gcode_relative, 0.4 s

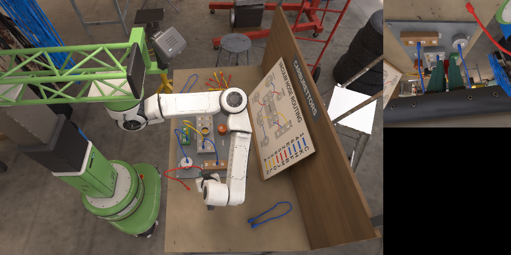R 585 -138 191, -17 61 -78, -96 -27 0, 12. Base. Camera 592 -495 1125, -5 55 -84, 100 0 -7

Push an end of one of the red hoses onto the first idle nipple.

G91 G1 X16.3 Y46.8 Z-35.1 A0.0 B0.0 C0.0 S0.0
